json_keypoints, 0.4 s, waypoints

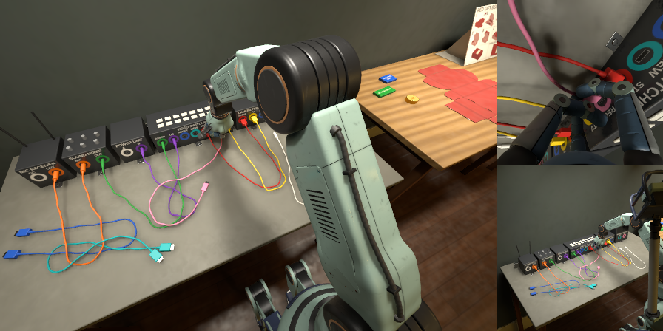R 617 52 40, 31 1 -95, 95 -1 30, 14, tips 0 29 102, 8 -2 128, -8 -2 129. Base. Camera 48 180 589, 56 -25 -79, -41 -91 0
{"arm": {"points": [580.2, 50.4, 154.5, 600.6, 51.8, 35.0, 633.0, 51.5, 45.4], "thumb": [0.0, 28.6, 101.8], "index": [7.9, -2.0, 128.5], "middle": [-8.1, -1.7, 128.5]}, "base": [0.0, 0.0, 0.000]}

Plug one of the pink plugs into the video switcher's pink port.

{"arm": {"points": [587.1, 50.8, 153.0, 613.2, 51.9, 34.7, 644.5, 51.6, 46.3], "thumb": [0.0, 28.6, 102.8], "index": [-9.7, -2.1, 115.3], "middle": [5.1, -1.9, 119.4]}, "base": [-0.1, 0.0, 0.000]}
